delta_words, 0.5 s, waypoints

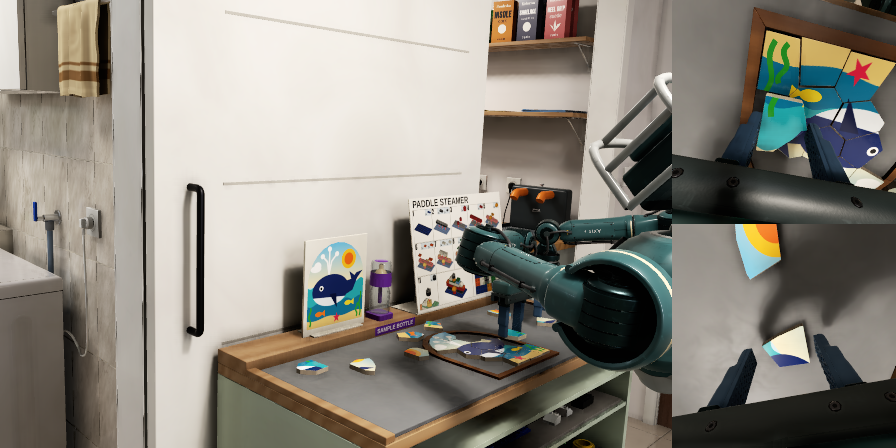R 562 472 1723, 0 100 1, 52 -1 85, 64. L 425 466 1515, -1 100 0, -73 -1 -69, 48. Base. Camera 520, 1 15 99, 100 -4 0

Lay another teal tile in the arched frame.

R left 1 tipaway 0 L right 8 down 5 away 10 tipaway 0 close 4 B500500500
